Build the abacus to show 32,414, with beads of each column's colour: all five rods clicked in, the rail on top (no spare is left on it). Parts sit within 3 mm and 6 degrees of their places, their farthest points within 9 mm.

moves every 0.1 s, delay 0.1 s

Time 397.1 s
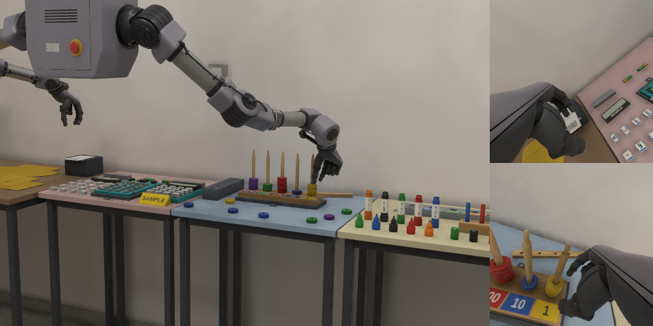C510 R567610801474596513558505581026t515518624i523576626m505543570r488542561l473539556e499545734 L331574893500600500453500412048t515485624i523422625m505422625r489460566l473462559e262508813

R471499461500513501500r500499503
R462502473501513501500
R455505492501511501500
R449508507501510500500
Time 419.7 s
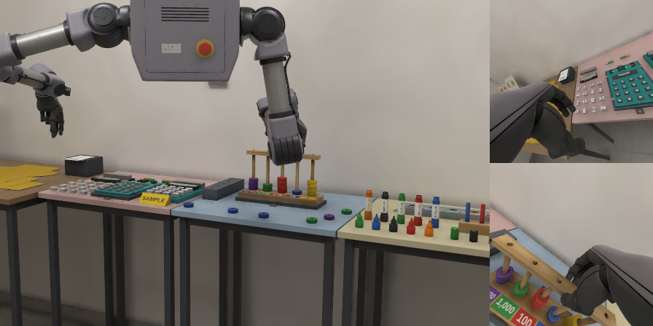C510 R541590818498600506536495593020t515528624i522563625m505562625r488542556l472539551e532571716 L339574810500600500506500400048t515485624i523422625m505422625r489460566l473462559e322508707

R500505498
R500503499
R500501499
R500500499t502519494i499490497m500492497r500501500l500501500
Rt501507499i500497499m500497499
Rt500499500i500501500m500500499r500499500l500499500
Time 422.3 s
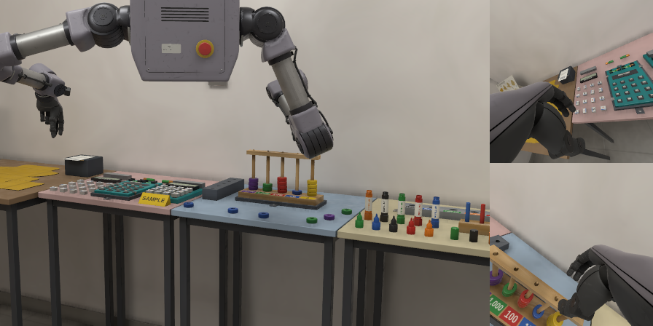C510 R548575815498600505536496593044t515517624i523576626m505576625r489540566l473538559e553565717 L339574810500600500506500400048t515485624i523422625m505422625r489460566l473462559e322508707

done
